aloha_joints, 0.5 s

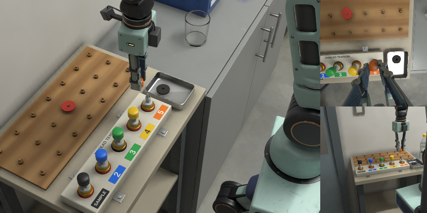R joints 2 11 -6 112 1 56 -13, 444 -55 128, 1 0 -100, 7 -100 0, 24. Torso joints 310. Camera 115 690 961, 22 -62 -76, -94 -35 1
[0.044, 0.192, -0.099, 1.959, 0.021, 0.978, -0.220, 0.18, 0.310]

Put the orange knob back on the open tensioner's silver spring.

[0.051, 0.160, -0.096, 2.061, 0.015, 0.915, -0.270, 0.13, 0.310]
